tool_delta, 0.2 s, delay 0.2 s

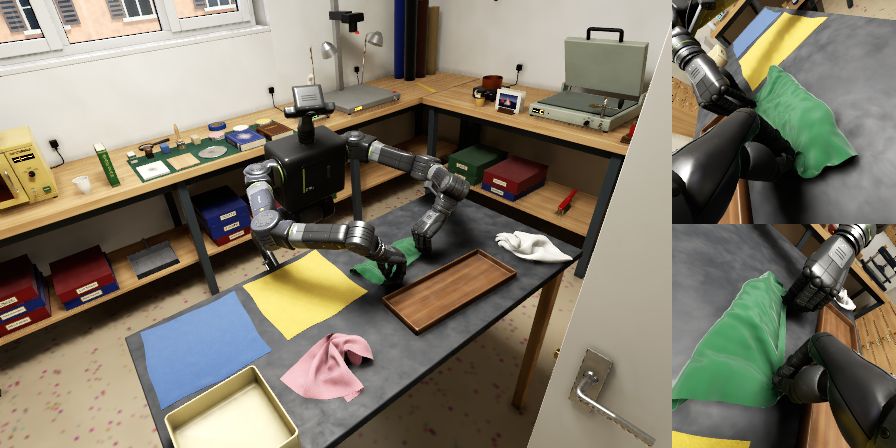R 98 798 929, -1 100 0, 86 0 50, 0, tips 13 44 124, 21 47 125, 5 54 127, -13 47 122, -28 49 109. L 221 794 1056, 0 100 0, 87 0 49, 0, tips 14 -41 124, 21 -51 126, 2 -48 125, -13 -47 122, -28 -49 109. Base. Camera 823, -4 54 84, 100 8 0

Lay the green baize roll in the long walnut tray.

R500500505t506533482i497481490m500487493r500500500l500501500 L500500508t506464481i498522489m503510495r500499500l501499500 B500500500
